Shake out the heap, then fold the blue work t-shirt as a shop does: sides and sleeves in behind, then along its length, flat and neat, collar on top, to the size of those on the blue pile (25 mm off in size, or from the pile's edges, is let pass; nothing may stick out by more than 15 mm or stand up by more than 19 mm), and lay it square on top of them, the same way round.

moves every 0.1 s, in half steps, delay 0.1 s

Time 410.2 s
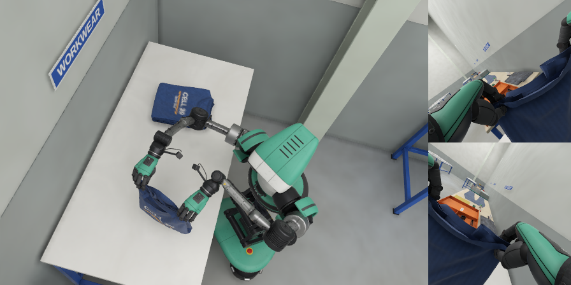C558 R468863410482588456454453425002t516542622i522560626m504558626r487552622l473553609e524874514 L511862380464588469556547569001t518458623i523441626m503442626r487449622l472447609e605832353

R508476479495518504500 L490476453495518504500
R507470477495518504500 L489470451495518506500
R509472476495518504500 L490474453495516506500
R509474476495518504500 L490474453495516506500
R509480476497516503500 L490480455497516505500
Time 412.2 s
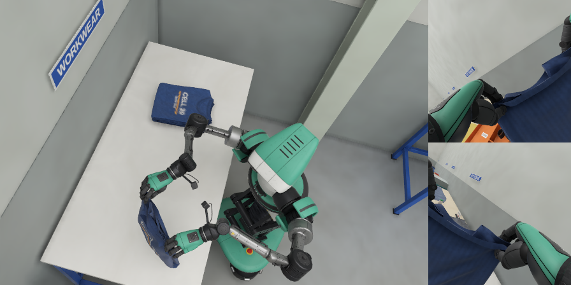C558 R475849390456582463430443457001t514543622i522559626m504559626r487551622l473552609e522862495 L501847344445582483574557535001t518457623i521441626m505442626r487449622l472447609e623845330

hold
R503498501 L503500501
R503498501 L503500501
hold
hold
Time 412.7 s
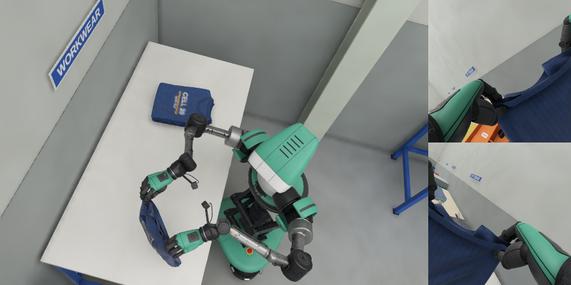C558 R476849390456582463430443457001t514543622i522559626m504559626r487551622l473552609e521863495 L501847344445582483574558535001t518457623i521441626m505442626r487449622l472447609e623845329

hold
hold
hold
hold
B497496497
B491490490
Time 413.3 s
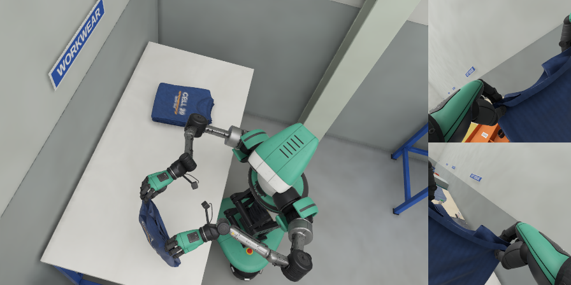C558 R476849390456582463430443457001t514543622i522559626m504559626r487551622l473552609e521862495 L501847344445582483574557536001t518457623i521441626m505442626r487449622l472447609e623845329

B484482483
B478475476
B473468471
B468463466
B464460462
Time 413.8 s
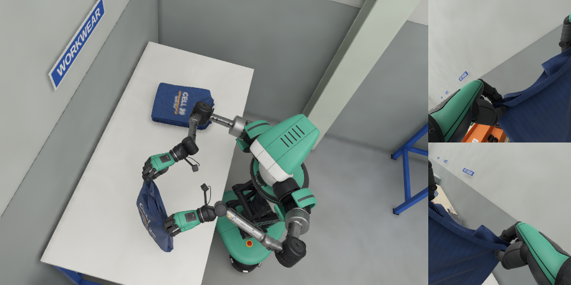C558 R475849416453582466427443462001t514543622i522559626m504559626r487551622l473552609e528862514 L497847369444582487576557530001t518457623i521441626m505442626r487449622l472447609e619845343

B462458460
B461458459
B462458459
B463459460
B467462464
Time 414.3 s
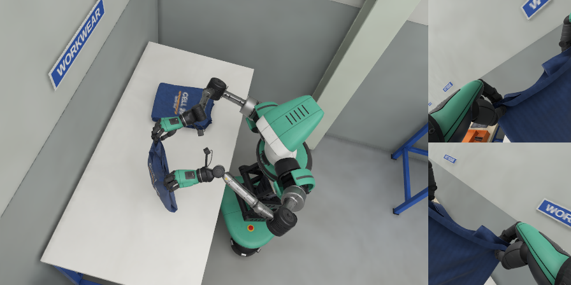C558 R480849466449582473423443473001t514543622i522559626m504559627r487551622l473552609e545862555 L495847416442582495580558519001t518457623i520441626m505442626r487449622l472447609e612845372

B471466469
B476472474
B481479480
B488487487
L500500492502502499500 B495493494
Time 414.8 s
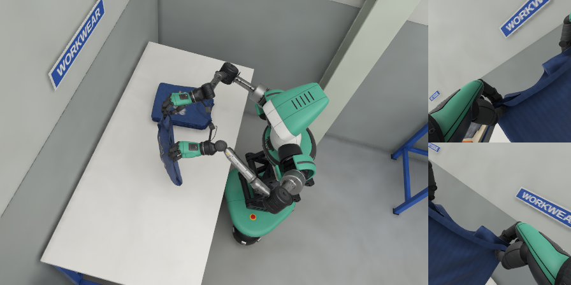C558 R487849499447581477421442480001t514543622i522559626m504559627r487551622l473552609e562863584 L498847448442582500581558511001t518457623i520441626m505442626r487449622l472447609e609845395

B498493495
B497487492
B494477485
B492468479
B489460473
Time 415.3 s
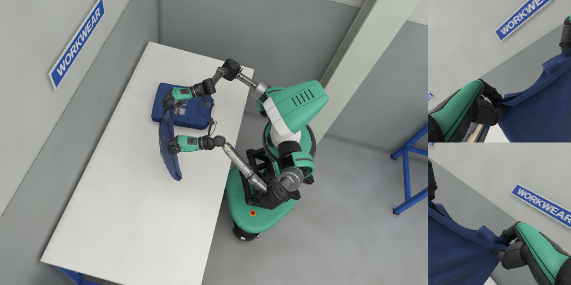C558 R488849510446582480420443482001t513543622i522559626m504559627r487551622l473552609e566863593 L496848458443582504582557509001t518457623i520441626m505442626r487449622l472447609e607846403

B488453468
B486448465
B485445463
B484444462
B485444461
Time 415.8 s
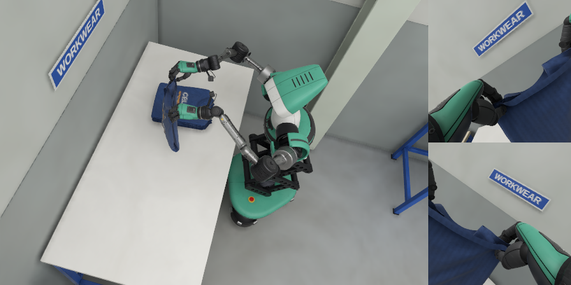C558 R492849556444582486418443492001t513543622i522559626m504559627r487551622l473552609e578862626 L494848504443582510582557499001t518457623i520441626m505442626r487449622l472447609e599846433

B485446463
B486450466
B488455470
B491463475
B493471481
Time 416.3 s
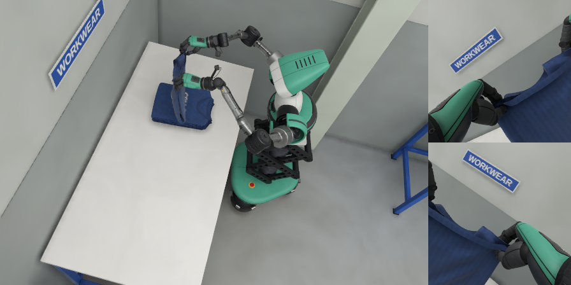C558 R502849601443582492418443502001t513543622i522559626m504560627r487551622l473552609e597863661 L499847549445582516581557489001t519457623i520441626m505442626r487449622l472447609e593846467

B495481487
B498491493
hold
hold
hold
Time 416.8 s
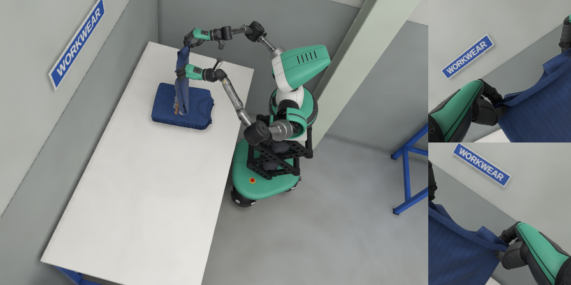C558 R506849612442582494418443505001t513543622i522558626m504560627r487551622l473552609e603863673 L500847560445582518581557487001t519457623i520441626m505443626r487449622l472447609e592846478

hold
hold
hold
hold
hold
